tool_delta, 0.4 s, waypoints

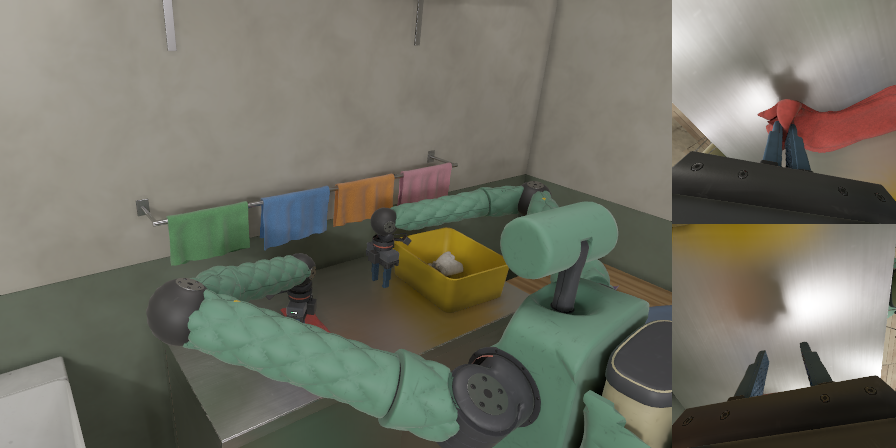R 167 818 1431, 0 100 0, 57 0 -82, 44. L -80 864 1196, 0 100 1, 19 -1 98, 7. Base. Camera 948, 1 40 92, 100 -3 0

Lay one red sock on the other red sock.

R501500500500500497500 L504514493500500493501 B500500500
